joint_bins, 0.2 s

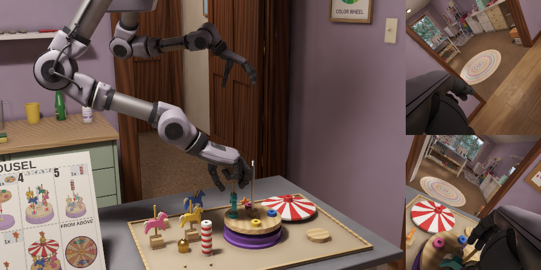R joints -41 6 111 8 -20 0, 260 -286 154, 21 6 -98, 98 1 21, 35, tips 15 22 124, 23 72 125, 5 72 125, -11 40 66, -27 38 59. L joints -29 31 131 12 -59 25, 359 351 311, 7 0 -100, -100 -2 -7, 96, tips 15 12 123, 26 -105 124, 5 -106 125, -16 -106 122, -40 -102 103. Torso joints 736. Base. Camera 140 -1402 612, 4 96 -28, 100 -5 -2

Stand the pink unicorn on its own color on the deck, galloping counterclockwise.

118 122 146 99 116 157 93 128 128 128 128 128 128 128 128 128 128 128 128 128 128 128 128 128 128 128 128 128 255 128 128 128 128 128 128 128 128 128 128 128 128 128 128 128 128 128 128 128
